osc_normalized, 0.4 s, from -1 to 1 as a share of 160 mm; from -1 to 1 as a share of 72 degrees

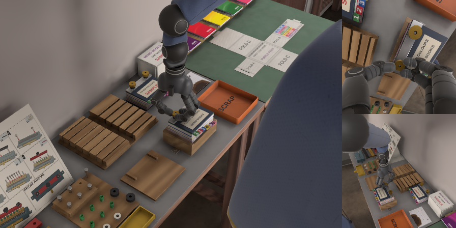R 679 -80 908, -1 0 -100, -80 -59 1, 12, tips 0 -19 158, 15 18 159, -15 13 159. Base. Camera -295 657 2028, 59 -44 -67, -59 -81 0

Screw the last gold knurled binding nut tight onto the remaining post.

[0.005, -0.003, 0.003, -0.002, -0.001, -0.559, 1.00, 0.000, 0.030, -0.012, 0.000, -0.025, -0.008, 0.000, -0.027, -0.007, 0.000, 0.000, 0.000]
